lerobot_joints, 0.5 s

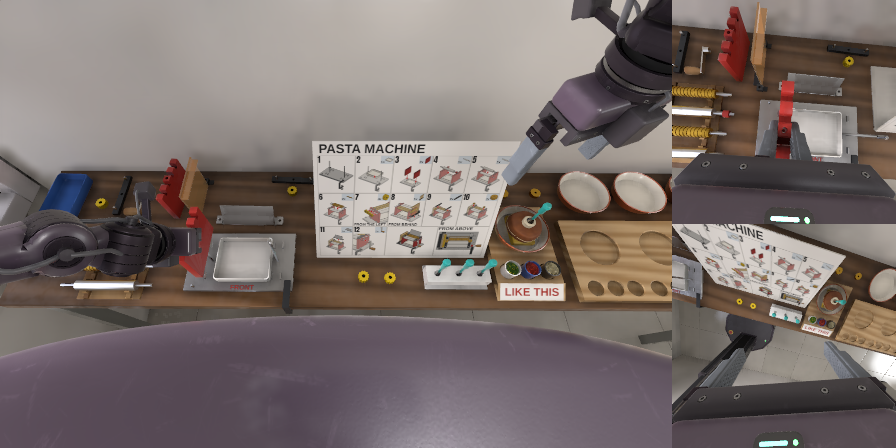R joints 156 58 -136 126 -84 32 126, 376 -277 438, 0 0 -100, 34 -94 0, 110. L joints 74 84 -116 126 -24 -37 107, 398 304 157, 49 -1 -87, -2 -100 0, 16. Torso joints 928. Base. Head 0 63. Camera 118 1 769, 45 0 -89, 0 -100 0
{"right_j1.pos": 155.6, "right_j2.pos": 58.0, "right_j3.pos": -136.5, "right_j4.pos": 125.9, "right_j5.pos": -83.5, "right_j6.pos": 31.7, "right_j7.pos": 126.2, "right_grip.pos": 100, "left_j1.pos": 74.1, "left_j2.pos": 84.4, "left_j3.pos": -116.3, "left_j4.pos": 126.1, "left_j5.pos": -23.7, "left_j6.pos": -37.2, "left_j7.pos": 107.0, "left_grip.pos": 14, "t1.pos": 928.0, "forward.pos": 0.0, "left.pos": 0.0, "turn_left.pos": 0.0, "pan.pos": -0.1, "tilt.pos": 62.9}

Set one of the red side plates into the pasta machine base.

{"right_j1.pos": 155.6, "right_j2.pos": 58.1, "right_j3.pos": -136.5, "right_j4.pos": 125.9, "right_j5.pos": -83.5, "right_j6.pos": 31.7, "right_j7.pos": 126.1, "right_grip.pos": 100, "left_j1.pos": 71.5, "left_j2.pos": 78.2, "left_j3.pos": -123.2, "left_j4.pos": 119.2, "left_j5.pos": -11.3, "left_j6.pos": -36.4, "left_j7.pos": 101.7, "left_grip.pos": 0, "t1.pos": 928.0, "forward.pos": 0.0, "left.pos": 0.0, "turn_left.pos": 0.0, "pan.pos": 0.0, "tilt.pos": 62.9}
